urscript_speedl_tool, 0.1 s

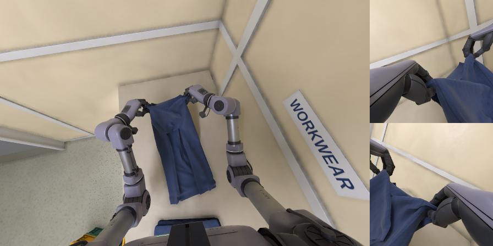R 14 571 361, -41 89 22, -51 -42 75, 0, tips 15 49 120, 22 60 126, 5 59 126, -11 52 122, -29 53 110. L -192 572 298, 39 86 34, -10 41 -91, 0, tips 16 -47 121, 22 -61 126, 5 -60 126, -11 -53 121, -30 -54 109. Base. Camera 802, 0 93 36, 100 0 0

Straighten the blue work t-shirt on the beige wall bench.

speedl(in_tool([0.032, -0.024, -0.064, -0.16, 0.00, -0.03]), a=5) # right
rq_move(255) # right
set_thumb([0.000, 0.000, 0.000]) # right
set_index([0.000, 0.000, 0.000]) # right
set_middle([0.000, 0.000, 0.000]) # right
set_ring([0.000, 0.000, 0.000]) # right
set_little([0.000, 0.000, 0.000]) # right
speedl(in_tool([0.043, 0.024, -0.057, 0.15, 0.08, 0.00]), a=5) # left
rq_move(255) # left
set_thumb([0.000, 0.000, 0.000]) # left
set_index([0.000, 0.000, 0.000]) # left
set_middle([0.000, 0.009, -0.001]) # left
set_ring([0.000, 0.000, 0.000]) # left
set_little([0.000, 0.000, 0.000]) # left
set_base([0.000, 0.000, 0.00])
